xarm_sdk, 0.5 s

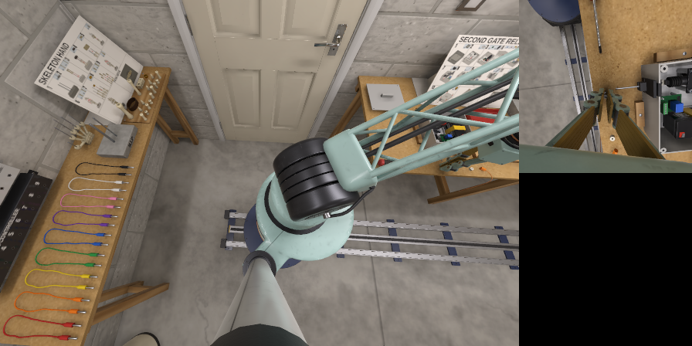R -347 -673 846, 0 0 -100, 44 -90 0, 7. Base. Head -45 69. Camera 20 170 1627, 26 -26 -93, -71 -71 0
arm.set_servo_cartesian([-347.4, -672.8, 846.2, 180.0, 0.0, 26.1])
arm.set_gripper_position(33)
base.move(0.0, 0.0, 0.0)
head.move(-45.1, 68.7)

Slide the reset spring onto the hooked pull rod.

arm.set_servo_cartesian([-347.6, -671.9, 873.0, 178.5, -2.0, 24.6])
arm.set_gripper_position(0)
base.move(0.1, 0.0, 0.0)
